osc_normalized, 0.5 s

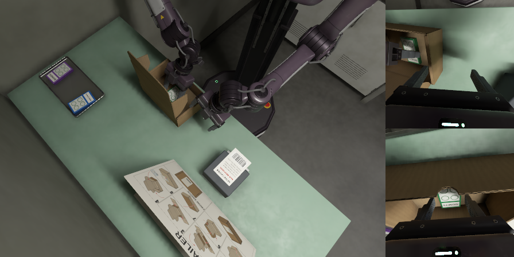R 394 -223 33, 44 -15 -88, 34 94 1, 69. L 448 -62 86, 12 -34 -93, 36 89 -28, 100. Base. Camera 768 60 902, -30 -15 -94, -47 88 1

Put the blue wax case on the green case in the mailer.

[-0.249, -0.146, 0.428, 0.000, 0.000, 0.000, -0.26, -0.002, 0.000, 0.001, 0.000, 0.000, 0.000, -0.82, 0.000, 0.000, 0.000]
